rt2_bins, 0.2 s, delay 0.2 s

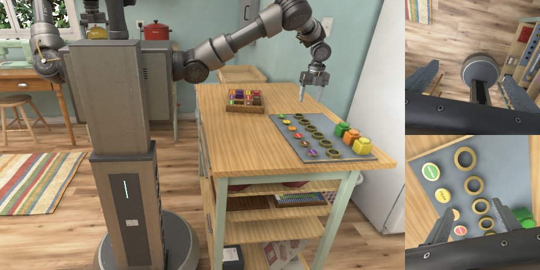R 153 -778 975, 0 0 -100, -6 -100 0, 66. L 535 236 1181, 0 0 -100, 0 -100 0, 110. Base. Camera -893 -234 1390, 87 -5 -49, -6 -100 1

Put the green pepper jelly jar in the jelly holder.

0 102 103 122 128 128 133 103 128 128 128 128 128 128 0 128 128 128
